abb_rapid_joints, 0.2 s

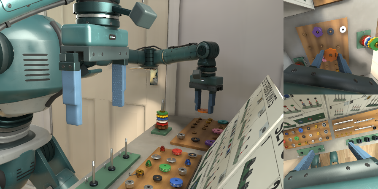R joints 89 43 -62 116 -78 115 -106, 379 -173 235, 0 0 -100, 0 -100 0, 110. L joints 75 68 -69 98 85 -98 93, 453 386 116, 0 1 -100, -91 42 0, 44. Torso joints 325. Base. Camera 589 -485 326, -40 90 -19, 91 41 2
T_ROB_R: MoveAbsJ [88.6,43.5,-61.9,115.6,-78.4,114.7,-105.5], vmax, fine, tool0;
T_ROB_R: g_MoveTo 110.0;
T_ROB_L: MoveAbsJ [75.4,67.8,-69.0,97.7,85.1,-98.0,93.4], vmax, fine, tool0;
T_ROB_L: g_MoveTo 43.5;
Set_torso [325.3];
Set_base [0.0,0.0,0.0];

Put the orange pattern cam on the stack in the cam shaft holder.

T_ROB_R: MoveAbsJ [88.9,43.4,-61.8,115.5,-78.2,114.9,-105.4], vmax, fine, tool0;
T_ROB_L: MoveAbsJ [77.9,78.9,-69.3,111.4,91.6,-99.5,100.0], vmax, fine, tool0;
T_ROB_L: g_MoveTo 30.4;
Set_torso [322.9];
Set_base [-0.1,0.0,0.0];
